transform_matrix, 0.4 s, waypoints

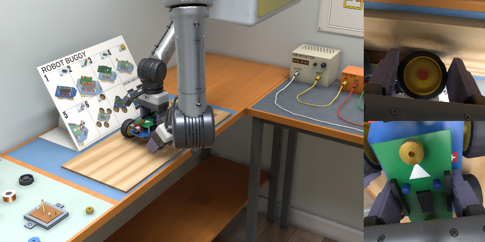R 338 -13 926, 0 0 -100, 99 -14 0, 63. L 265 52 887, 61 -9 -79, 15 99 0, 63. Base. Camera -602 1199 1672, 51 -74 -44, -83 -56 -1
right matrix: 0.140 0.990 -0.004 0.338 0.990 -0.140 0.002 -0.013 0.001 -0.004 -1.000 0.926; gripper: 0.063
left matrix: -0.778 0.147 0.610 0.265 0.114 0.989 -0.093 0.052 -0.617 -0.003 -0.787 0.887; gripper: 0.063
base: 0.000 0.000 0.000

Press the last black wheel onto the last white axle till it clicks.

right matrix: 0.143 0.990 -0.005 0.339 0.990 -0.143 0.001 -0.014 0.000 -0.005 -1.000 0.925; gripper: 0.076
left matrix: -0.776 0.147 0.614 0.263 0.110 0.989 -0.098 0.052 -0.622 -0.008 -0.783 0.887; gripper: 0.076
